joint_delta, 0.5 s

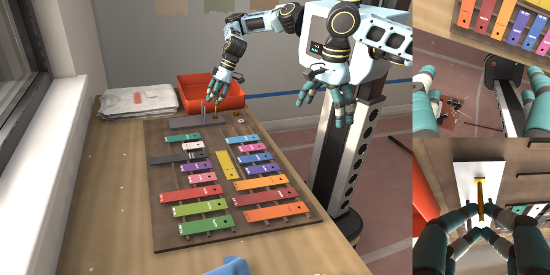R joints 50 71 -64 134 48 -75 -10, 446 -239 906, 47 0 -88, 26 96 14, 3, tips 19 -10 131, 19 10 132, -19 6 130, -19 -6 130. L joints 98 64 -78 113 -79 106 -38, 418 259 1071, 0 0 -100, 0 -100 0, 112, tips 19 66 131, 19 -66 131, -19 -66 131, -19 66 131. Torso joints 688. Base. Camera 1024 710 1434, -42 -73 -54, -86 50 -1

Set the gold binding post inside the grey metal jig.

R527433495441538424470497t500505498i500491496m500494498r500506498
